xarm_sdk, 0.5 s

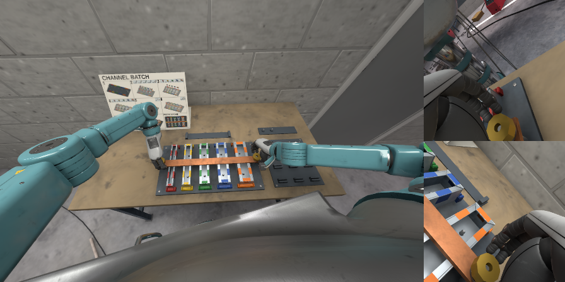R 357 -298 76, 0 0 -100, 100 -4 0, 41, tips 13 18 124, 23 76 126, 4 72 125. L 443 127 77, 0 0 -100, 100 9 0, 43, tips 15 -18 124, 22 -75 125, 2 -75 126. Base. Head -15 55. Camera 110 -19 639, 55 -15 -82, -26 -97 0
right.set_servo_cartesian([356.5, -297.5, 76.1, 179.9, -0.1, 87.8])
right.set_gripper_position(366)
right.move_thumb(12.8, 17.6, 124.1)
right.move_index(22.5, 75.5, 125.8)
right.move_middle(3.9, 72.4, 125.0)
left.set_servo_cartesian([443.1, 126.7, 76.5, -179.7, 0.0, 95.0])
left.set_gripper_position(377)
left.move_thumb(15.0, -17.5, 123.9)
left.move_index(21.6, -75.5, 125.5)
left.move_middle(2.4, -74.7, 125.5)
base.move(0.0, 0.0, 0.0)
head.move(-15.0, 55.0)

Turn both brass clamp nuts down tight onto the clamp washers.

right.set_servo_cartesian([355.7, -299.2, 105.9, 179.9, -0.1, 88.3])
right.set_gripper_position(398)
right.move_thumb(14.5, 16.1, 124.1)
right.move_index(21.1, 76.5, 125.7)
right.move_middle(4.0, 76.2, 125.0)
left.set_servo_cartesian([443.3, 128.4, 106.4, -179.7, 0.0, 95.0])
left.set_gripper_position(389)
left.move_thumb(15.0, -16.5, 123.9)
left.move_index(21.7, -75.8, 125.5)
left.move_middle(3.6, -77.5, 125.5)
base.move(-0.1, 0.0, 0.0)
